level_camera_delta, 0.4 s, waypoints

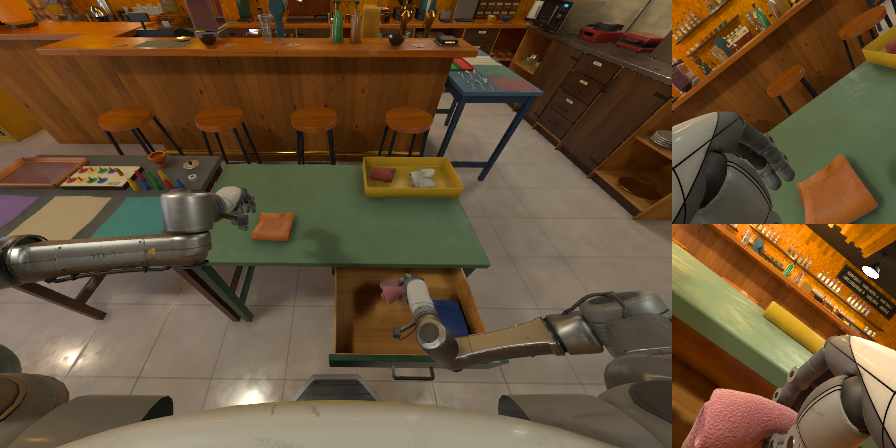R 232 735 325, 1 88 47, 1 -47 88, 13, tips 15 32 135, 25 60 135, 7 62 135, -12 58 132. L -254 482 428, 1 98 18, -1 18 -98, 42, tips 14 -22 134, 25 -79 135, 7 -80 135, -11 -80 131. Base. Head 0 50. Camera 1515, 0 77 64, 100 0 0

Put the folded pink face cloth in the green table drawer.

R500526473486500500488t502522493i498490496m500494498r501497499 L499500500500500500499t500500500i500499500m500501500 B500500500
